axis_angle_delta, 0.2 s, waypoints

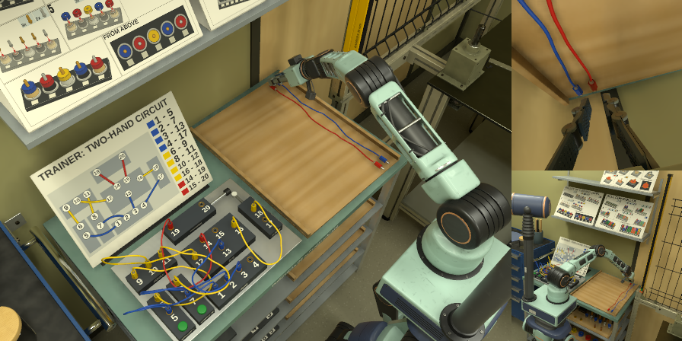R 810 -258 63, 72 -3 -70, 4 100 0, 23. Base. Camera -25 697 1208, 42 -44 -80, -71 -71 1

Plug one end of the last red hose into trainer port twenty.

position: -0.1 0.3 -2.1; rotation: 0.98 0.16 -0.09 0.5
base: 0.0 0.0 0.0
